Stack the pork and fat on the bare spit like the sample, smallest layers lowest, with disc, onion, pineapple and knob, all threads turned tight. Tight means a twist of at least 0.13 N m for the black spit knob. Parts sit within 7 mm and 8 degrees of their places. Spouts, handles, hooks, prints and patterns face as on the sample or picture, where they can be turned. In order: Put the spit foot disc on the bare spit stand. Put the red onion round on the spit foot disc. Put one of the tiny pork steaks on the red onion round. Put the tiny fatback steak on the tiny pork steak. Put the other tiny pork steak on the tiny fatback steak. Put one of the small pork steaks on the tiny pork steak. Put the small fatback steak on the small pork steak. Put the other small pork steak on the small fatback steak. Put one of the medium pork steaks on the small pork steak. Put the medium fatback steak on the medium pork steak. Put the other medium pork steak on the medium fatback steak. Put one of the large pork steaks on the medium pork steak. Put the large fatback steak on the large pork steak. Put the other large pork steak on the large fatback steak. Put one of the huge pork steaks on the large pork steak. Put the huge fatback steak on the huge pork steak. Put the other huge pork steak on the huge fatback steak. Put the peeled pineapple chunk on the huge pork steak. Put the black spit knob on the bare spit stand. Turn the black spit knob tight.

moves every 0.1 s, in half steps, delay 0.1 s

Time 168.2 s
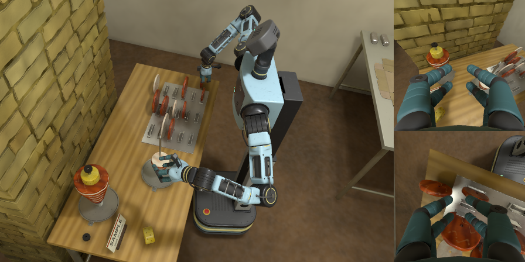C551 R548843624503598518523517404021t519481631i519519631m481518631r481482631e598740641 L494771418427548549556500583026t519521631i519479631m481479631r481521631e597786400

R505512476484414488500
R505514479484412491500
R507516480486412492500
R504518483483414496500
R503518485485418497500
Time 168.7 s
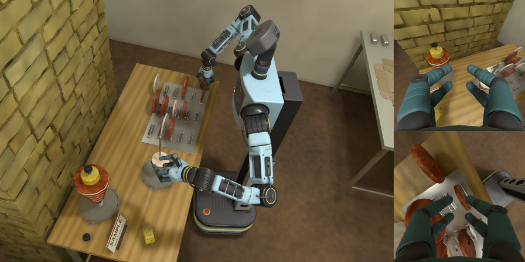C551 R549846619502600508577504437021t519481631i519519631m481518631r481482631e598740642 L494771418427548549556500583026t519521631i519479631m481479631r481521631e597786399

R503516490487426498500
R503514492490436500500
R503510495492456501500
R502504497496476502500
hold
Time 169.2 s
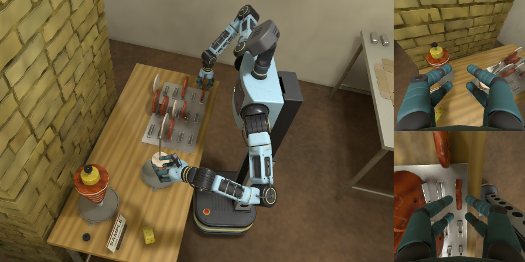C551 R549849617501600500598499481021t519481631i519519631m481518631r481482631e596739642 L494771418427548549556500583026t519521631i519479631m481479631r481521631e597786399

hold
hold
R502506501
R500512503
R502526501500502500500
R500538500
